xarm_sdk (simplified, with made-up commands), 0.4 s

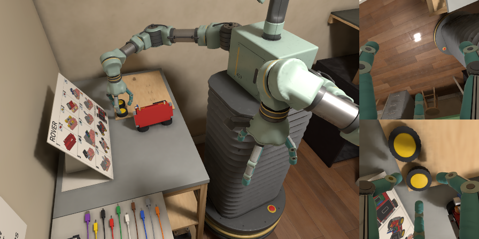R 561 -334 57, 0 0 -100, -59 81 0, 68, tips 0 -42 146, 37 21 147, -36 21 147. L 333 369 313, 0 0 -100, 0 -100 0, 142, tips 0 82 147, 71 -41 147, -71 -41 147. Base. Camera 681 668 825, -29 -68 -67, -91 41 -2
right.set_servo_cartesian([560.7, -334.3, 57.5, 179.8, 0.1, -144.0])
right.set_gripper_position(405)
right.move_thumb(0.0, -42.0, 146.3)
right.move_index(36.7, 20.9, 146.6)
right.move_middle(-35.7, 20.6, 146.6)
left.set_servo_cartesian([332.5, 368.9, 312.9, -180.0, 0.1, 0.0])
left.set_gripper_position(850)
left.move_thumb(0.0, 82.0, 146.6)
left.move_index(71.1, -41.1, 146.5)
left.move_middle(-71.1, -41.0, 146.5)
base.move(0.0, 0.0, 0.0)

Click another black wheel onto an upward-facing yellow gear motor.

right.set_servo_cartesian([561.4, -333.8, 56.0, 179.8, 0.0, -144.0])
right.move_thumb(0.0, -42.3, 146.3)
right.move_index(36.8, 20.5, 147.0)
right.move_middle(-36.0, 20.7, 146.7)
left.set_servo_cartesian([332.5, 369.0, 312.9, -180.0, 0.2, 0.0])
